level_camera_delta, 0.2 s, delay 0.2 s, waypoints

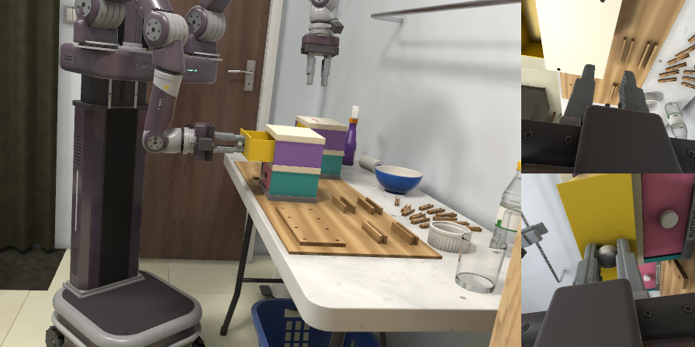R -29 245 1349, 98 -2 20, 2 100 0, 21. L 165 59 1425, 4 98 -17, 98 -1 18, 30. Base. Camera 1124, 3 23 97, 99 -11 0

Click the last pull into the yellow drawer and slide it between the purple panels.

R524499508500498500479 L500500499500500500500 B500500500
